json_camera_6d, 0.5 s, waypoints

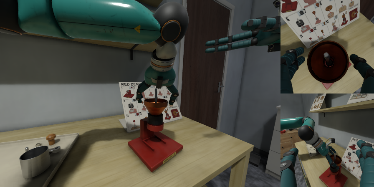R 228 -146 251, -98 5 21, 19 -19 96, 126, tips 0 -75 146, 12 74 147, -12 74 147. L 59 24 361, 1 67 74, 99 12 -12, 102, tips 0 60 146, 12 -59 147, -12 -59 147. Base. Camera 275, 0 -99 -14
{"right": {"position": [0.228, -0.146, 0.251], "rotation": [-0.083, -0.981, -0.175, 0.194, -0.188, 0.963], "gripper": 0.126, "thumb": [0.000, -0.075, 0.146], "index": [0.012, 0.074, 0.147], "middle": [-0.012, 0.074, 0.147]}, "left": {"position": [0.059, 0.024, 0.361], "rotation": [0.169, -0.733, 0.659, 0.986, 0.118, -0.122], "gripper": 0.102, "thumb": [0.000, 0.060, 0.146], "index": [0.012, -0.059, 0.147], "middle": [-0.012, -0.059, 0.147]}, "base": [0.000, 0.000, 0.000]}

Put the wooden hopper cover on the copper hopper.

{"right": {"position": [0.228, -0.146, 0.251], "rotation": [-0.083, -0.981, -0.175, 0.194, -0.188, 0.963], "gripper": 0.126, "thumb": [0.000, -0.075, 0.146], "index": [0.012, 0.074, 0.147], "middle": [-0.012, 0.074, 0.147]}, "left": {"position": [0.054, 0.006, 0.335], "rotation": [0.169, -0.733, 0.659, 0.986, 0.118, -0.122], "gripper": 0.103, "thumb": [0.000, 0.060, 0.146], "index": [0.012, -0.060, 0.146], "middle": [-0.012, -0.059, 0.147]}, "base": [0.000, 0.000, 0.000]}
